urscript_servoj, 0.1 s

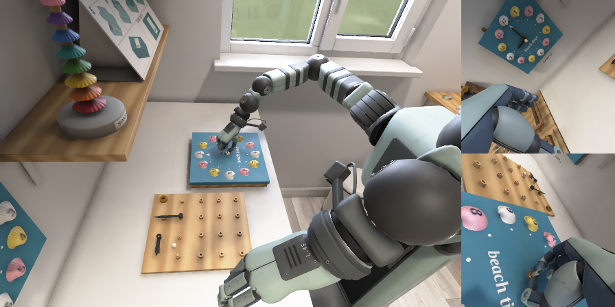R joints 127 87 42 107 40 -6 -93, 454 -378 38, 1 9 -100, 90 43 5, 4, tips 14 26 91, 15 49 92, 5 36 57, -8 35 51. L joints 151 32 56 96 67 -18 -29, 527 193 334, 0 0 -100, -100 0 0, 81, tips 13 10 103, 18 -89 104, 3 -89 105, -11 -90 102. Torso joints 671. Base. Camera 615 303 672, -19 -72 -67, -98 19 7
servoj([2.2183, 1.5238, 0.7403, 1.8723, 0.6992, -0.1068, -1.6261]) # right
rq_move(243) # right
set_thumb([0.014, 0.026, 0.091]) # right
set_index([0.015, 0.049, 0.092]) # right
set_middle([0.005, 0.036, 0.057]) # right
set_ring([-0.008, 0.035, 0.051]) # right
servoj([2.6368, 0.5636, 0.9757, 1.6795, 1.1748, -0.3113, -0.4984]) # left
rq_move(0) # left
set_thumb([0.013, 0.010, 0.103]) # left
set_index([0.018, -0.089, 0.104]) # left
set_middle([0.003, -0.089, 0.105]) # left
set_ring([-0.011, -0.090, 0.102]) # left
set_torso([0.671])
set_base([0.000, 0.000, 0.0000])

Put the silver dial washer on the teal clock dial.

servoj([2.2268, 1.5268, 0.7463, 1.8757, 0.7115, -0.1068, -1.6239]) # right
rq_move(255) # right
set_thumb([0.014, 0.028, 0.089]) # right
set_index([0.016, 0.045, 0.090]) # right
set_middle([0.005, 0.036, 0.056]) # right
set_ring([-0.008, 0.035, 0.050]) # right
servoj([2.6374, 0.5638, 0.9760, 1.6805, 1.1753, -0.3114, -0.4981]) # left
set_base([0.000, 0.000, 0.0001])
